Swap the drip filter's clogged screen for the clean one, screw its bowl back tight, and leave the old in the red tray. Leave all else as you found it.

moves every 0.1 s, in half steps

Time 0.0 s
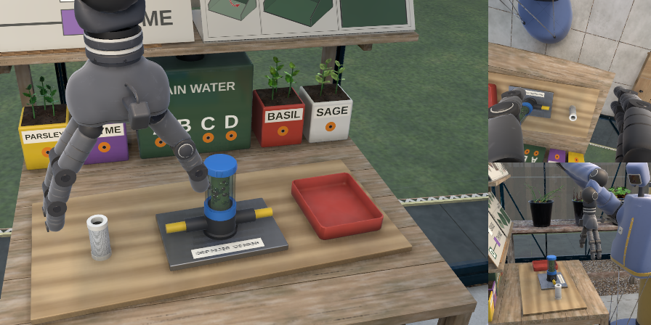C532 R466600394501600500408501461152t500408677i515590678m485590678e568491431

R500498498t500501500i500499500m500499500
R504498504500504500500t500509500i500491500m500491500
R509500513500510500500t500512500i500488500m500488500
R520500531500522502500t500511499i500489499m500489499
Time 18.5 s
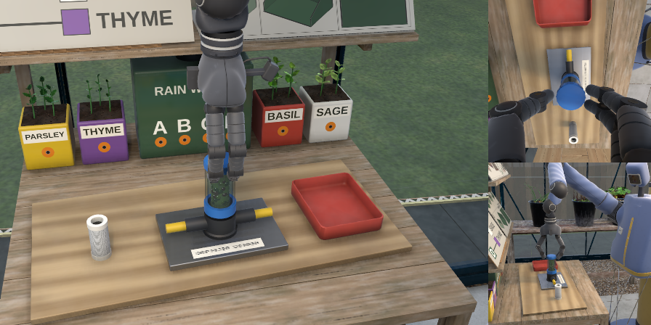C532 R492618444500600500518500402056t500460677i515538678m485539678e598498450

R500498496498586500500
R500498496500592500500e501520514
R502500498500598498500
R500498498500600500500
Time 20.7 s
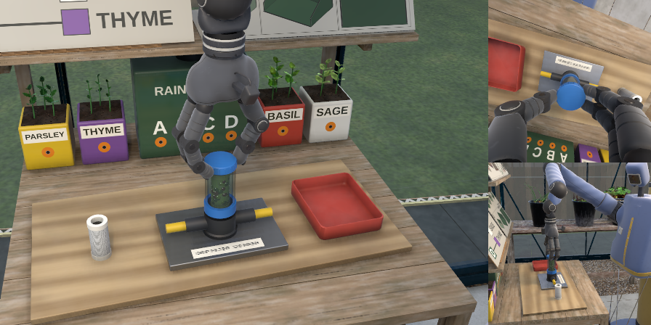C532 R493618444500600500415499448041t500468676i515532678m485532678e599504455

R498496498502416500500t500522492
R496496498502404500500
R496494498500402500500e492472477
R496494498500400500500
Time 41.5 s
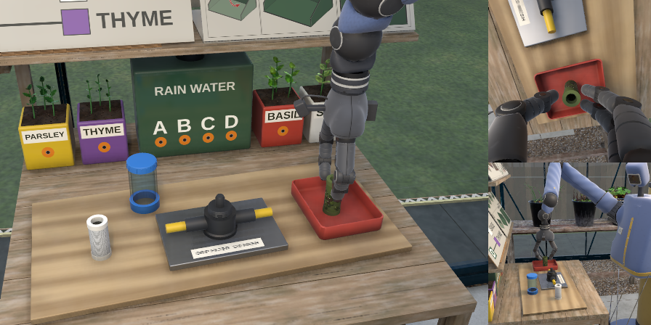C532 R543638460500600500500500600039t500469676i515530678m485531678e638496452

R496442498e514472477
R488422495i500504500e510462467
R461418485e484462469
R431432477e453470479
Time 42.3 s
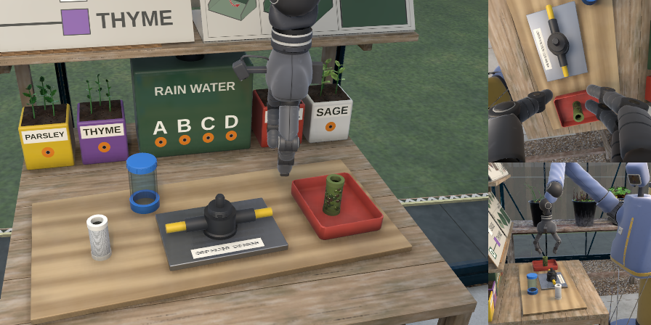C532 R515619452501600500501500600059t500458676i515540678m485540678e619486444

R392498466e404510497
R390496466e404512493
R390498466e404514491
R388498466e403516487
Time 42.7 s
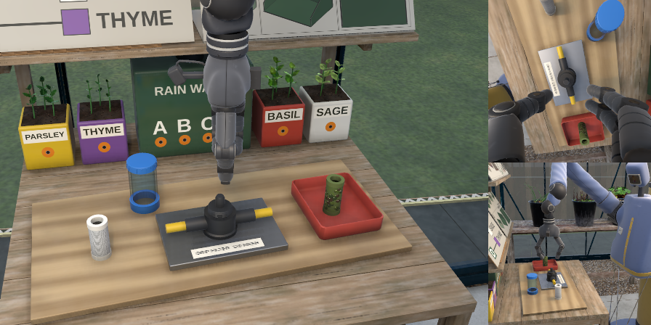C532 R492619445501600500501500600059t500458676i515540678m485540678e597488441

R390498466e405516483
R392498466e407520479
R392498468e406522475
R390498466e406524471
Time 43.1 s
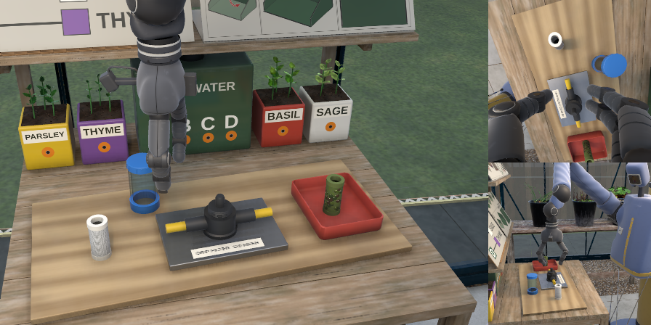C532 R471619439501600500501500600059t500458676i515540678m485540678e576491436

R390498466e404524467
R394504466
R408520471
R429536477
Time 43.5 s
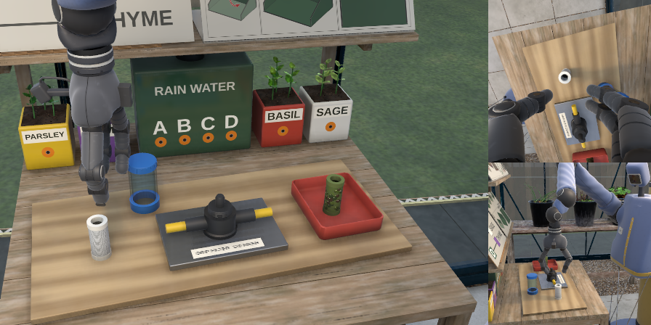C532 R449621433501600500501500600059t500458676i515540678m485540678e556497428

R461538487
R486530495
R500514500
R502504498
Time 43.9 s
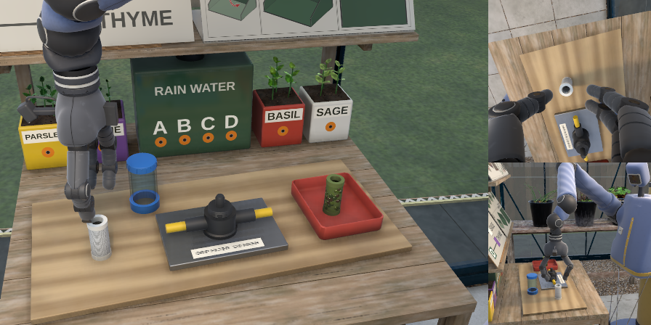C532 R444627431501600500500500600059t500458676i515540678m485540678e550501427

hold
hold
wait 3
R502498500
hold
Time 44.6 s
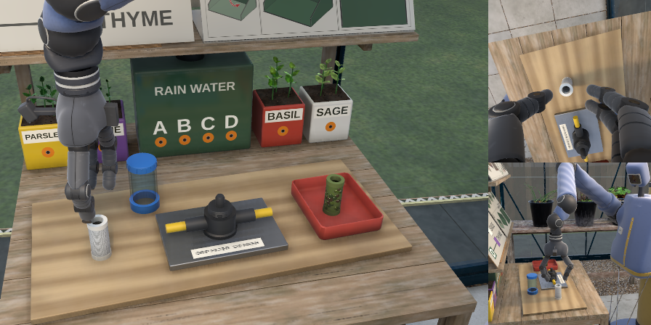C532 R444628431500600500500500600059t500458676i515540678m485540678e550502428

hold
hold
R503508492t500508500i500492500m500491500
R503522488t500512500i500489500m500488500
R503542486t500512500i500489500m500488500
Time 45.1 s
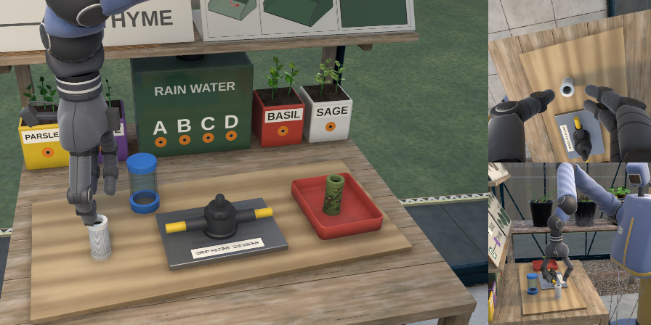C532 R444630430500600500500500600047t500464677i515534678m485534678e550503428

R503554488t500512500i500489500m500488500
R503550490t500511500i500489500m500489500
R500534494t500503499i500498500m500497499
R500514498t500510497i500493498m500492497
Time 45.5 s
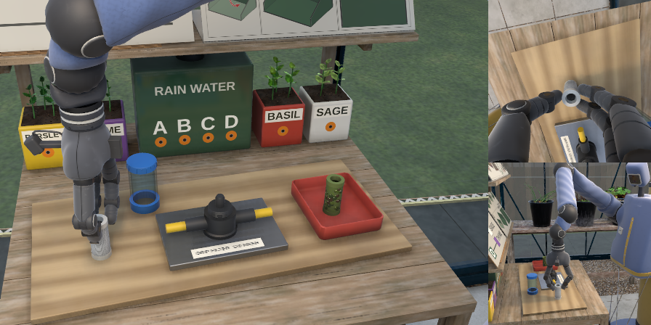C532 R445640429501600500500500600024t500476676i515523678m485522678e548508431

Rt500517493i500487495m500487495
Rt500522491i500483494m500483494
Ri500483494
Ri500482494m500484495
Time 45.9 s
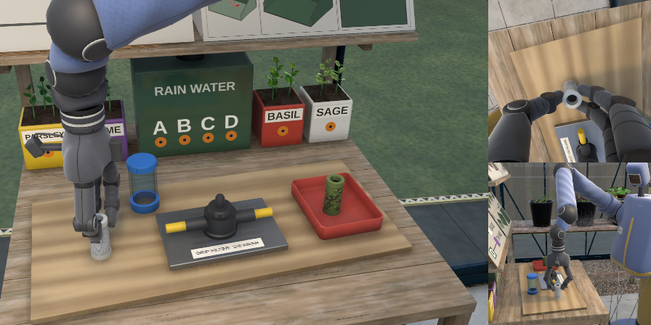C532 R445641429500600500500500600018t500480675i515522677m485519677e548508431

Rt500519492
R500496498
R500486498i500483494
R502470498
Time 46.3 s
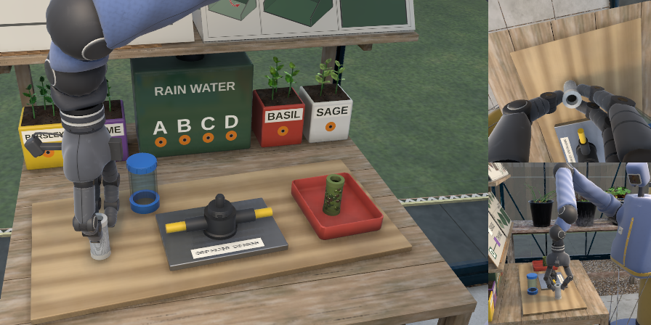C532 R445640429500600500500500600017t500480675i515521677m485519677e548508431

R502444498
R504422498
R518406503
R539404509
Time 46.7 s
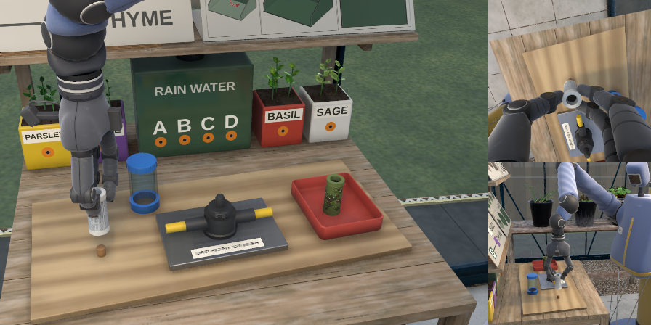C532 R445628429500600500500500600017t500480675i515521677m485519677e553499428

R567422519
R587448524
R600472527
R606490528
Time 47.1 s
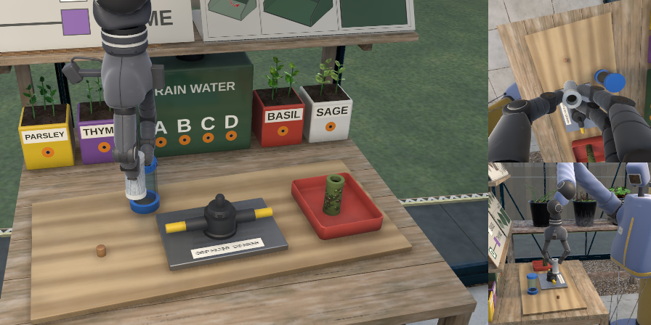C532 R463613434500600500500500600017t500480675i515521677m485519677e571490431

R606498530
R604500529
R596504525
R581508520
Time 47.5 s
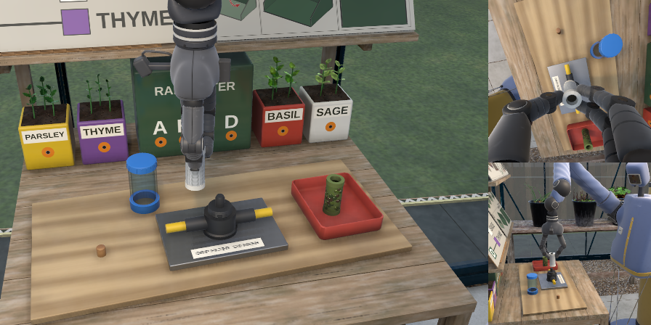C532 R485614441499600500500500600017t500480675i515521677m485519677e591487438

R549516512
R522518504
R504514498
hold
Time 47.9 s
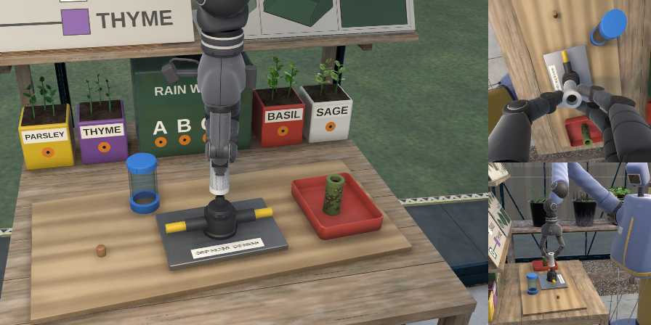C532 R492617443500600500500500600017t500480675i515521677m485519677e596488441

hold
hold
hold
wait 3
R498498498
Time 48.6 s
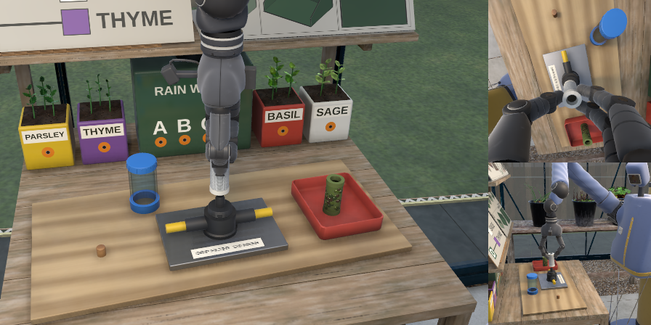C532 R492617443500600500500500600017t500480675i515521677m485519677e596488441

R496498498
hold
R498498496
hold
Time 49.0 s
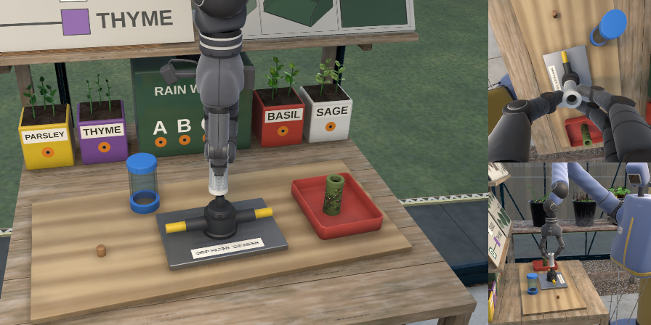C532 R492617443500600500500500600017t500480675i515521677m485519677e596488441

hold
R502506498
R504514500
R502516500
